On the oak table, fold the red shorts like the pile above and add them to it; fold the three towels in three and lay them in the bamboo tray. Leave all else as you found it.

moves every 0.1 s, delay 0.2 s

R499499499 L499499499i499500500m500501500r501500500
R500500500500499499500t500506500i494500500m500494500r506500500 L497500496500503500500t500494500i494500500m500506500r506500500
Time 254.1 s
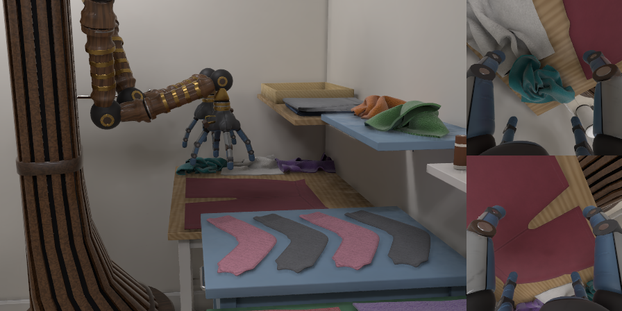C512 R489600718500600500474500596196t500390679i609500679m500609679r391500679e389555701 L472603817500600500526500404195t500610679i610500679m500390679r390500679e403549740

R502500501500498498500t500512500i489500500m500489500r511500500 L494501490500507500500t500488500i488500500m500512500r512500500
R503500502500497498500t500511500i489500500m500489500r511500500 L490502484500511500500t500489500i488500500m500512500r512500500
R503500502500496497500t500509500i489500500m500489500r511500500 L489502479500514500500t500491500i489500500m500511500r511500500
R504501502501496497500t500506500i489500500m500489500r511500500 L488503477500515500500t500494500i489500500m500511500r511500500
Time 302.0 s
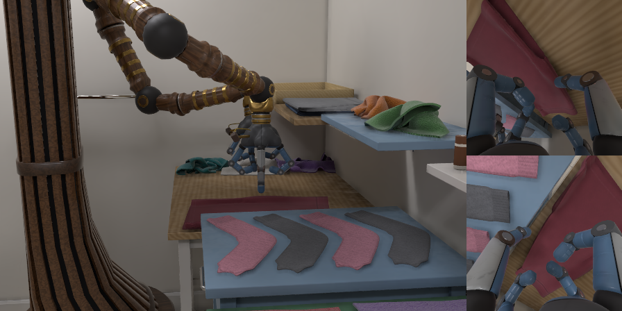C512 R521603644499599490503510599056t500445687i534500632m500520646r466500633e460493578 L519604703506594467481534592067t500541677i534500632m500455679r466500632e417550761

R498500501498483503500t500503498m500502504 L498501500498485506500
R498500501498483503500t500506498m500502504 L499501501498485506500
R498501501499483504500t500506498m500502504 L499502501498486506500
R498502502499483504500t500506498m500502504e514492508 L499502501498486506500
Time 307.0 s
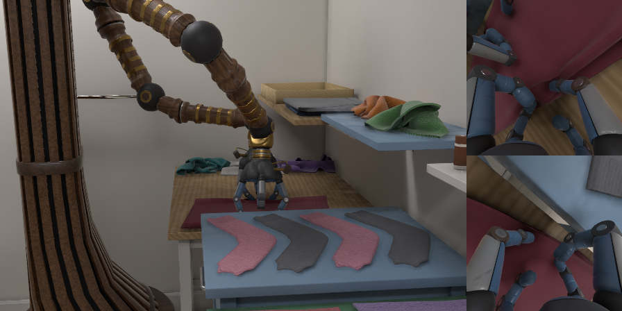C512 R521631646497596471400498502066t500459677i534500632m500545679r466500633e479497599 L522631696505591460400503496042t500526678i534500632m501465680r466500632e420546753

hold
hold
Rt500511500m500493501
Rt500511501
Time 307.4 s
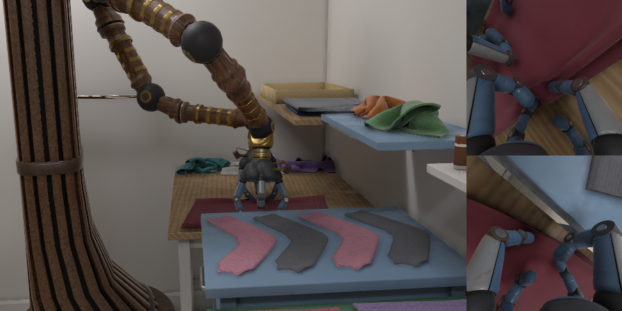C512 R521631646497596471400498502066t500459677i534500632m500545679r466500633e479497599 L522631696505591460400503496035t500525678i534500632m502470680r466500632e420546753

Rt500511501
Rt500509500m499493501
Rm499493500
Rt500504499m499492500
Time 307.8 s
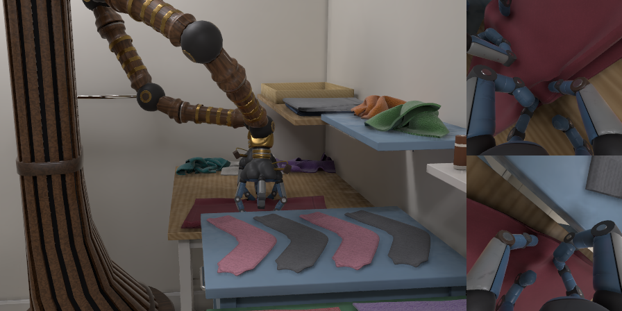C512 R521631646497596471400498502049t500471678i534500632m501539680r466500633e479497599 L522631696504591460400503496034t500525677i534500632m502471680r466500632e420546753

Rm499491499
Rm499491499
hold
hold
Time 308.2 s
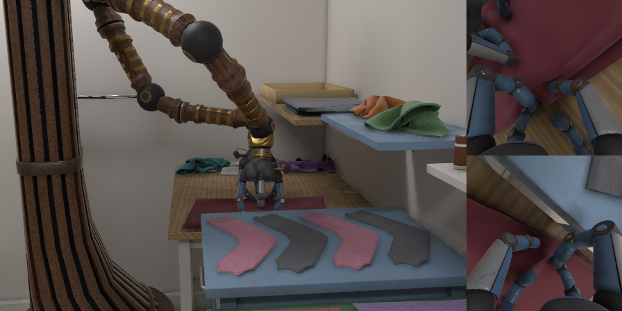C512 R520631646497596471400497502038t500475677i534500632m502532680r466500633e480497599 L522631696504591460400503496034t500525677i534500632m502471680r466500632e420546753

Rm498497499
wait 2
Rt500501500 Lt500494503m498507500
hold
Lt500493502
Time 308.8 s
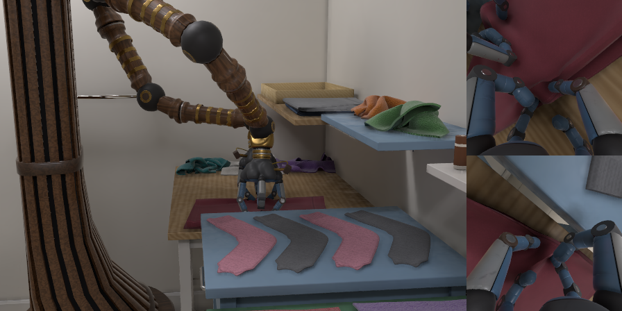C512 R521631646497596471400497502035t500475677i534500632m502529679r466500633e479497599 L522631696504591460400503496033t500524678i534500632m502472680r466500632e420546753

Lt500488498m498507500
Lt500485495m499507500
Lt500487495
Lm498508498
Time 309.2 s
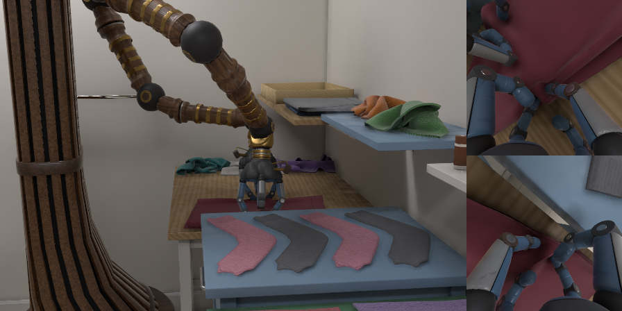C512 R521631646497596471400498502034t500475677i534500632m502529679r466500633e479497599 L522631696504591460400503496015t500512679i534500632m502478681r466500632e420546753

Lm498509497
Lm498510497
Lm498510497
Lm497511496
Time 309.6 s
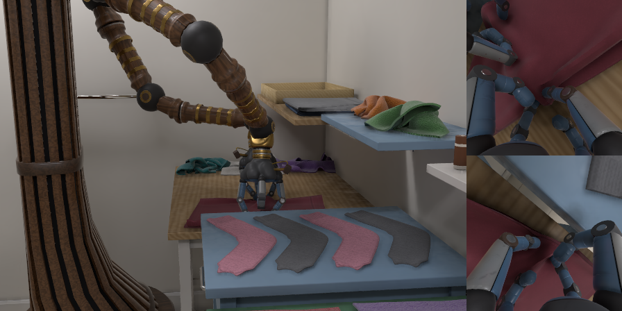C512 R521631646497596471400498502034t500475677i534500632m502529679r466500633e479497599 L522631696505591460400503496007t500507677i534500632m503481681r466500632e420546753

Lm497512495
Lm497512494
Rt500506503m498493500 Lm497512494
hold
Rt500506503
Rt500512498m499493500
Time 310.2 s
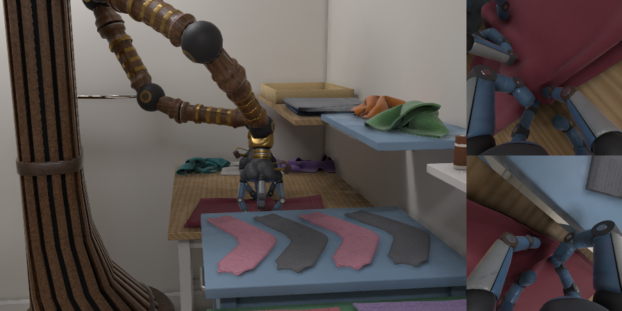C512 R521631646497596471400498502029t500478679i534500632m501527680r466500633e480497599 L522631696505591460400503496005t500508677i534500632m503483681r466500632e420546753

Rt500514495m499493500
Rt500512495
Rm499493499
Rt500504498m499492498
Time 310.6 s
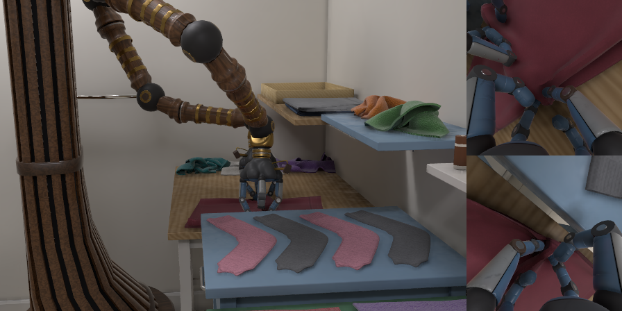C512 R521631646497596471400498502013t500489678i534500632m501522680r466500633e479497599 L522631696505591460400503496005t500508677i534500632m503483681r466500632e420546753

Rm499491498
Rm499491497
Rm498490496
Rm498489495
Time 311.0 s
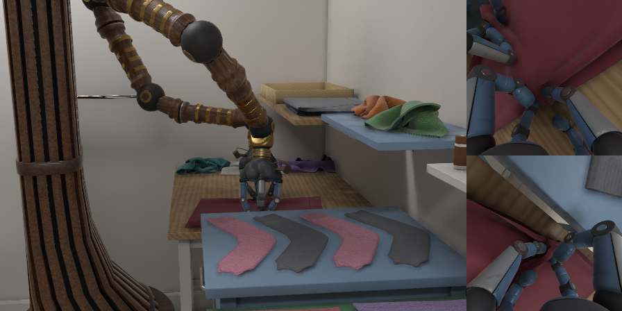C512 R520631646496596471400497502005t500492677i534500632m502517681r466500633e480497599 L522631696505591460400503496005t500508677i534500632m503483681r466500632e420546753

hold
R499501500m498489495 L497501501
R499499500 L497499501
R499495500 L497495501
R498490500 L496490501
R497486501m499489495 L496485501m498511495
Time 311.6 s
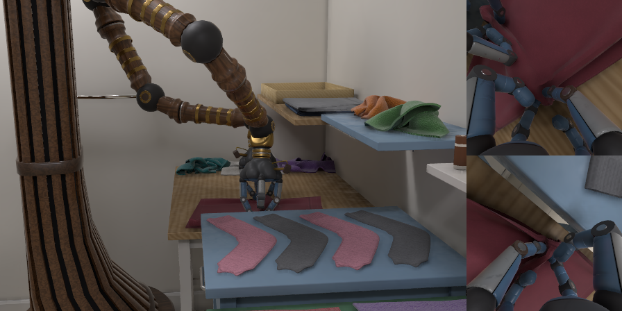C512 R520630646497596471400497502005t500492677i534500632m501516681r466500633e479496599 L522630696504591460400503496004t500508677i534500632m502484681r466500632e419547753

R496484501 L495483502
R495482502501500498500 L495481502
R495479503503499496500 L494479503501500498500
R494475504504499496500 L493475504502499497500
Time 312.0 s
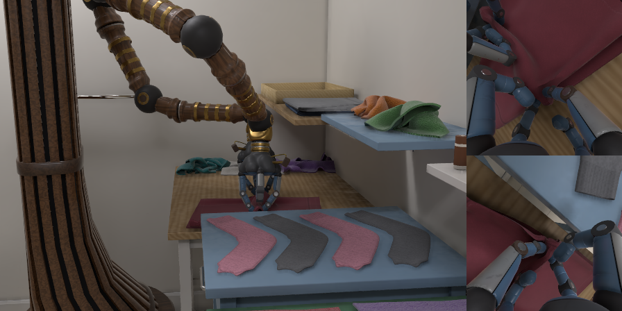C512 R519625646498596471400498502005t500492677i534500632m501516681r466500633e479493597 L520624697504592460400503496004t500508677i534500632m502484681r466500632e417548753

R492472505504499495500 L490472506503499497500
R492470506504499495500 L490470507503500496500
R492471507504499495500 L490472507503500496500
R494476506504499495500 L491477506502499497500
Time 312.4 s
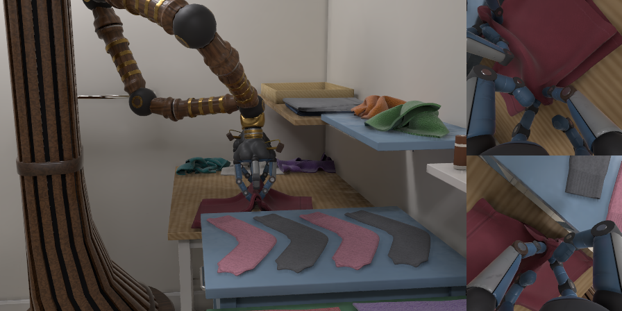C512 R517612649506597477400506500005t500492677i534500632m501516681r466500633e474485587 L517611699510593464401509495004t500508678i534500632m502484681r466500632e410552756

R495483504505499495500 L493483505502499497500
R497490503504499496500 L496490503502500498500
hold
R499499501
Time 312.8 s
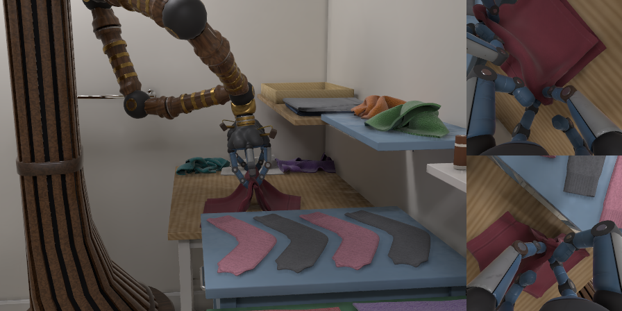C512 R515604651514598484401514499005t500492677i534500632m501516681r466500633e469481581 L514604701515593467401514494004t500508678i534500632m502484681r466500632e406554758

L499499501
hold
hold
hold
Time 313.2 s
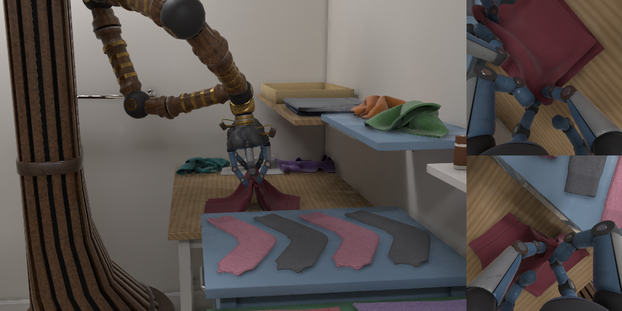C512 R515604651514598484401514499005t500492677i534500632m501516681r466500633e469481581 L514604701515593467401513494004t500508678i534500632m502484681r466500632e406554757

hold
hold
R499498501 L499498501
R499495501e501496501 L499495501e501495497
R499489501e501490501 L499490501e501489497
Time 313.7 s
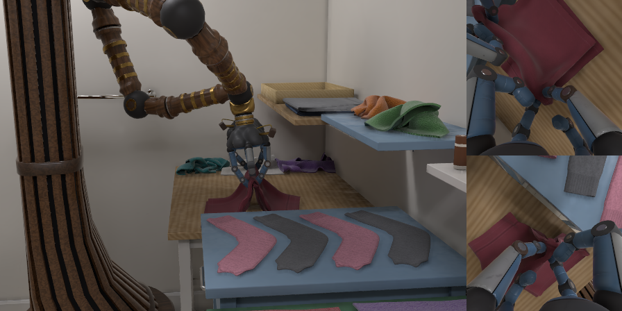C512 R515604651514598484401514499005t500492677i534500632m501516681r466500633e469481581 L514604701515593467401513494004t500508678i534500632m502484681r466500632e406554757

R499484500e501485501 L499484500e501484498
R498480500e501482501 L499480501e502481499
R498476501e501479500 L498476501e502479499
R499473501e501477500 L499473501e502478499
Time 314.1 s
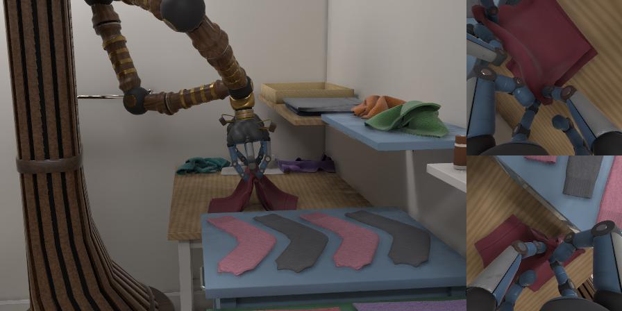C512 R515598651514598484401514499005t500492677i534500632m501516681r466500633e470475581 L514597701515593467401514494004t500508678i534500632m502484681r466500632e406548757

R499476501e501478500 L499476501e502478498
R499479500e500480501 L499479501e502479499
R499479500e500481501 L498480501e502479499
R499478501e500480501 L499478501e502479499
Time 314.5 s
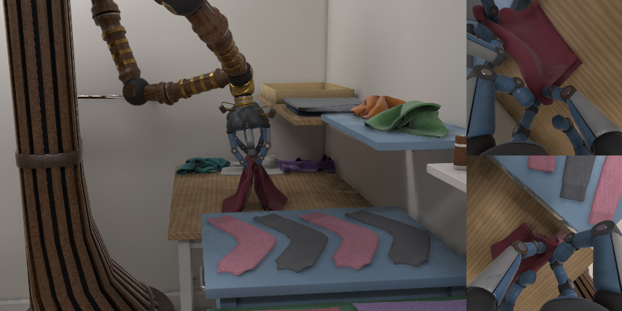C512 R515588651514598484401514499005t500492677i534500632m501516681r466500633e470465580 L514587701515593467401514494004t500508678i534500632m502484681r466500632e406539757

R498479501e501481501 L499479500e502479499
R498480501e501481501 L499480501e502479499
R498479501e501481501 L498479501e501479499
R499479501e501481501 L498479501e501479499
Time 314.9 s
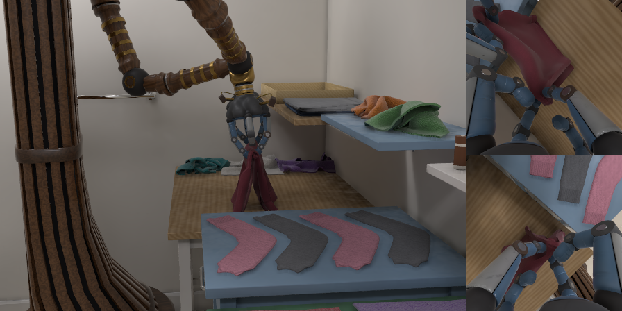C512 R515579651514598484401514499005t500492677i534500632m501516681r466500633e469457580 L514579701515593467401514494004t500508678i534500632m502484681r466500632e406530757

R499479500e501480501 L499479501e502479499
R499479500e501481501 L499480501e502479499
R499479501e501481501 L499479500e502479498
R498479501e501481501 L498478500e502479498
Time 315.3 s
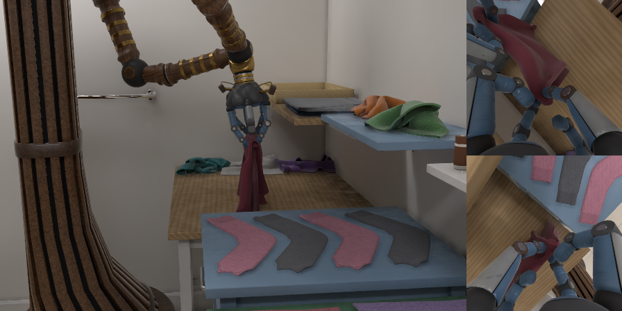C512 R515570651514598484401514499005t500492677i534500632m501516681r466500633e469448580 L514570701515593467401514494004t500508678i534500632m502484681r466500632e406521757

R498478501e501480501 L499478501e502479499
R498479501e500481501 L499480501e502479499
R499479501e501481501 L498480501e502479499
R499480500e501481501 L498479501e502479499
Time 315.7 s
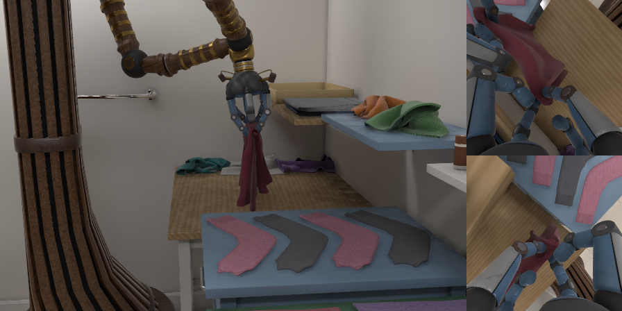C512 R515561651514598484401514499005t500492677i534500632m501516681r466500633e469439580 L514561701515593467401514494004t500508678i534500632m502484681r466500632e406513757

R499479500e501480501 L499479501e502479499
R498479501e501481501 L499479501e502479499
R498481501e501482501 L499482501e502479499
R498486501e500486502 L498486501e501480499
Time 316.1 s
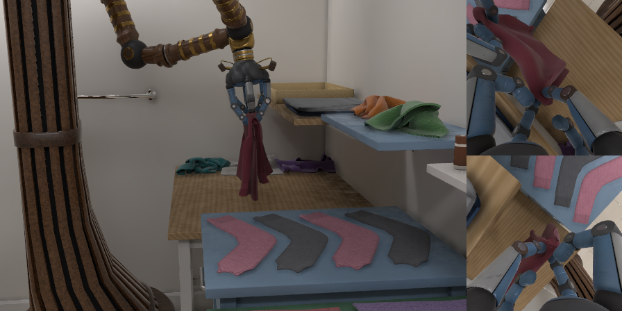C512 R515553651514598484401514499005t500492677i534500632m501516681r466500633e470430580 L514552701515593467401514494004t500508678i534500632m502484681r466500632e406504757

R499492501e500492502 L498492501e501487499
hold
hold
hold
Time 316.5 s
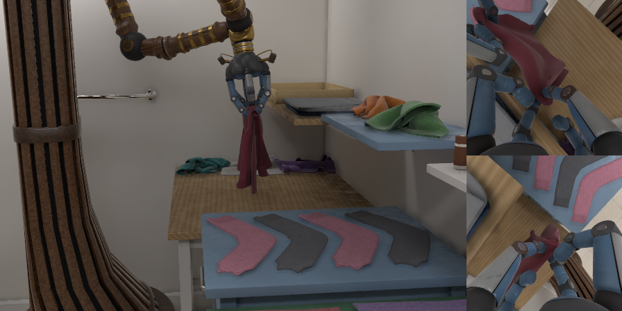C512 R515549651514598484401514499005t500492677i534500632m501516681r466500633e469427581 L514549701514593467401513494004t500508678i534500632m502484681r466500632e405499757

hold
hold
hold
hold
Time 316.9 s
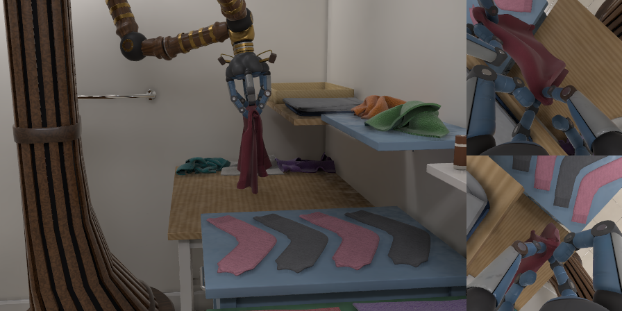C512 R515549651514598484401514499005t500492677i534500632m501516681r466500633e469427581 L514549701515593467401513494004t500508678i534500632m502484681r466500632e405499757

R498492502501499497500 L498492502501499497500
R498485503503498495500 L498485504502498494500
R498475506504497494500 L497475506503499493500
R499467508504497493500 L497467508503499494500
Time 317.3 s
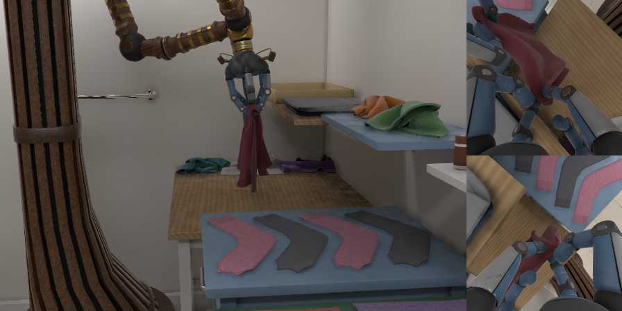C512 R516547651518598486402517498005t500492677i534500632m501516681r466500633e467425579 L515546702519593469402518493004t500508678i534500632m502484681r466500632e403500758

R500459509503497493500 L498460510502498494500
R500455511503497494500 L498455511502498494500
R502453512504497494500 L499453513503499494500
R502453512504497494500 L499453513503499494500
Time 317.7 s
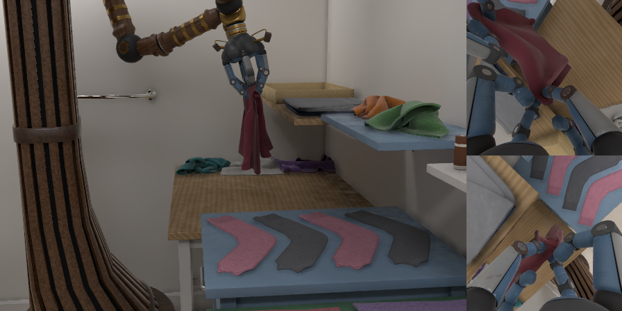C512 R516530655528596493404527495005t500492678i534500632m501516681r466500633e464416573 L514530706529592473404527492004t500508678i534500632m502484681r466500632e401501759

R502455512503497494500e493480491 L499455512503498494500
R502458511503497494500 L499458510503498494500
R504461510504497494500 L501460510502499494500
R507462511505497495500 L504462511502499495500
